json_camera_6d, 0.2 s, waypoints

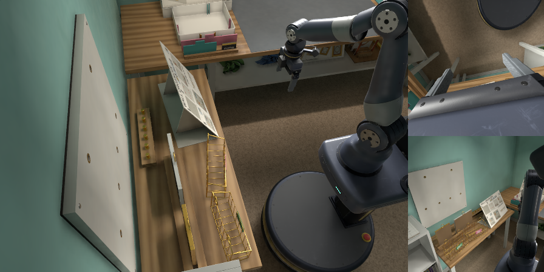R 331 -236 1241, 0 58 82, 25 79 -56, 110. Base. Camera 1136, 0 -58 -81
{"arm": {"position": [0.331, -0.236, 1.241], "rotation": [0.969, -0.201, 0.143, 0.246, 0.790, -0.561], "gripper": 0.110}, "base": [0.000, 0.000, 0.000]}

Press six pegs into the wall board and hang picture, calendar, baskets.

{"arm": {"position": [0.330, -0.236, 1.241], "rotation": [0.969, -0.201, 0.142, 0.246, 0.789, -0.562], "gripper": 0.110}, "base": [0.041, -0.041, -0.009]}
